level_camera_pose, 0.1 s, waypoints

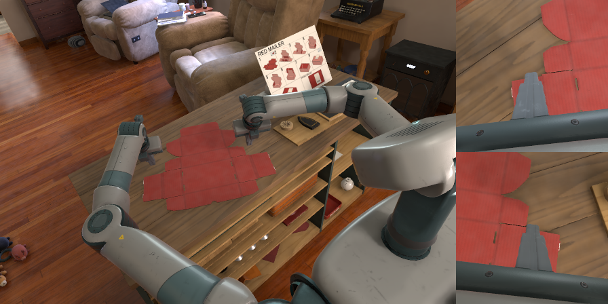R 4 774 920, -9 89 45, 98 0 19, 0. L -376 774 847, -9 89 45, 98 0 19, 0. Base. Camera 863, -7 66 74, 99 10 0
R501693480491589545598500519000 L406693462491589545598500519000 B500500500

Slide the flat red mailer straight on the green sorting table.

R501704486490584554598499518000 L407704468490584553598500518000 B500501500
